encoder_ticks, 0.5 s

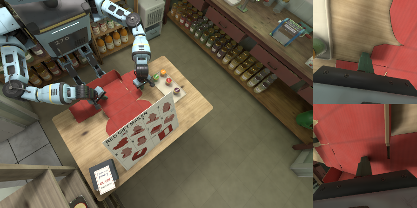R joints 102 29 -82 86 -85 67 -127, 553 -49 16, 0 47 -88, 0 -88 -47, 0. L joints 120 20 -111 59 -76 76 -146, 640 193 12, 0 1 -100, -3 -100 -1, 0. Torso joints 419. Base. Camera 1050 -153 950, -24 33 -91, 65 75 10
3207,2375,1110,3022,1080,2810,599,0,3414,2280,782,2714,1186,2916,387,0,419,0,0,2048

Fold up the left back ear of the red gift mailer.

3202,2371,1106,3019,1079,2811,598,0,3414,2266,784,2713,1184,2916,401,0,418,0,0,2048
